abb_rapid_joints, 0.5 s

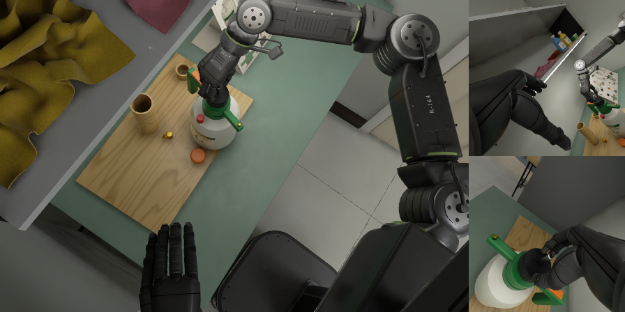R joints 99 52 -100 82 127 -67 -60, 551 -216 261, 0 1 -100, 14 99 1, 34, tips 13 16 104, 20 63 105, 5 62 105, -8 34 55, -18 32 50. L joints 135 76 -86 135 109 -46 25, 361 121 537, 37 -44 -82, -53 63 -57, 81, tips 13 10 103, 18 -89 104, 3 -90 105, -11 -90 102, -24 -88 86. Torso joints 776. Base. Camera 347 113 1039, 10 -28 -96, -80 -60 9
T_ROB_R: MoveAbsJ [99.2,51.9,-99.9,82.3,127.5,-66.5,-59.6], vmax, fine, tool0;
T_ROB_R: g_MoveTo 33.7;
T_ROB_R: Set_thumb [12.8,15.9,104.3];
T_ROB_R: Set_index [19.9,62.7,105.5];
T_ROB_R: Set_middle [4.9,61.7,105.2];
T_ROB_R: Set_ring [-8.0,33.8,55.3];
T_ROB_R: Set_little [-18.0,32.4,49.9];
T_ROB_L: MoveAbsJ [135.4,75.9,-85.7,134.7,108.9,-46.0,24.9], vmax, fine, tool0;
T_ROB_L: g_MoveTo 80.6;
T_ROB_L: Set_thumb [12.7,10.3,103.3];
T_ROB_L: Set_index [17.7,-89.0,104.3];
T_ROB_L: Set_middle [3.3,-89.5,105.2];
T_ROB_L: Set_ring [-10.5,-90.1,102.1];
T_ROB_L: Set_little [-23.6,-87.9,85.7];
Set_torso [775.9];
Set_base [0.0,0.0,0.0];

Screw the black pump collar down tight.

T_ROB_R: MoveAbsJ [111.7,57.5,-117.2,102.8,95.8,-42.0,5.8], vmax, fine, tool0;
T_ROB_R: g_MoveTo 34.8;
T_ROB_R: Set_thumb [13.5,15.7,104.3];
T_ROB_R: Set_index [19.9,63.3,105.5];
T_ROB_R: Set_middle [5.0,63.2,105.5];
T_ROB_R: Set_ring [-8.0,33.8,55.4];
T_ROB_R: Set_little [-17.9,32.3,49.6];
T_ROB_L: MoveAbsJ [135.2,74.9,-85.8,133.5,109.1,-46.1,24.5], vmax, fine, tool0;
Set_torso [771.3];
